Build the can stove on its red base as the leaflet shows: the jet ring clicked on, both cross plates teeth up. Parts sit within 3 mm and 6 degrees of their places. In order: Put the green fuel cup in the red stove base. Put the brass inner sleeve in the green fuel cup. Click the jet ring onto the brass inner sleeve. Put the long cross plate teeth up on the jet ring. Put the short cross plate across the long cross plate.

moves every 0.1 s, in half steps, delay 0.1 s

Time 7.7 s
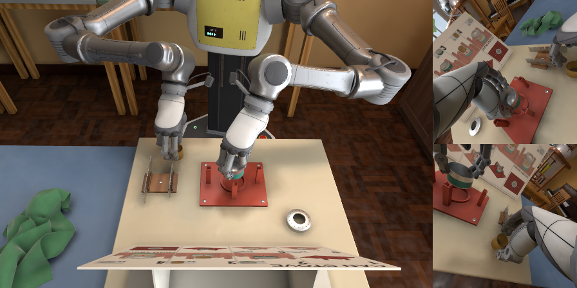C547 R476656394499600497479497402045t514520634i525581635m507581635r489543571e400607453 L514643370500600500553500585046t513482634i525420636m507419635r489454560e610613419

L504526500500500504500t500484497
L504538500t500484497
L502538502t500485498
L500528502t500485498
L498522502t500485498
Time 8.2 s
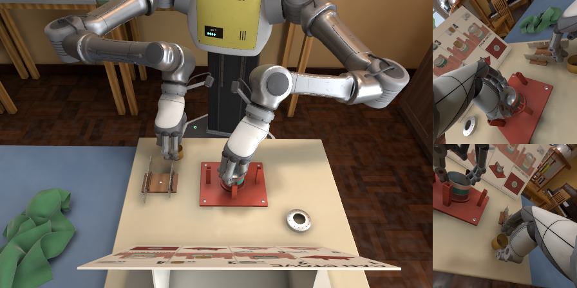C547 R476656394499600497479497402045t514520634i525581635m507581635r489543571e400607453 L515650369498600500553501585046t513481634i525420636m507419635r489454560e612618420

L498514502t500484497
L500510502t500484497
L500506502t500484497
Lt500485497
Lt500485497
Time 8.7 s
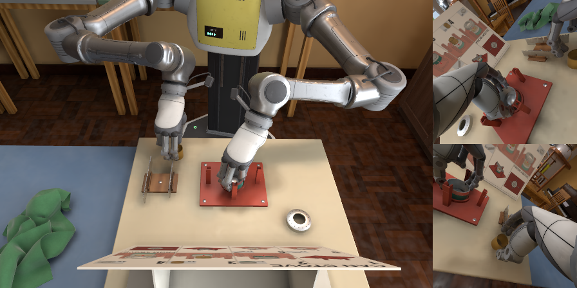C547 R476656394499600497479497402045t514520634i525581635m507581635r489543571e400607453 L514654369498600500553501585046t513482634i525420636m507419635r489454560e612621421

Lt500485498
Lt500484498
Rt501504500i500497500m500497500 Lt500492499i500504499m500504499
Rt501505500i500496500m500495500 Lt500500499i500500501m500500501
Rt501505500i500496500m500495500 Lt500501500i500499500m500499500
Rt501504500i500496500m500495500
Rt500503500i500496500m500495500 Lt500501500i500499499m500499499
Rt500503500i500496500m500495500 Li500498500m500498500
